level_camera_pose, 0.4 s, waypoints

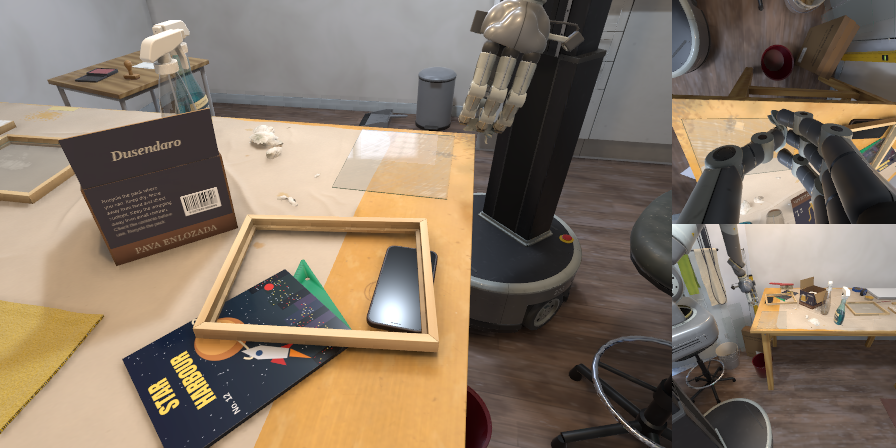R 238 294 689, -23 96 -16, -19 -21 -96, 0, tips 0 -12 175, 30 -1 177, 0 10 180, -30 2 177. Camera 1279, -3 59 80, 100 5 0
R559574422477596484481479404000t500500500i500500500m500500500r500500500

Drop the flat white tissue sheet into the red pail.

R585578406465590476483468407000t500505498m500492497
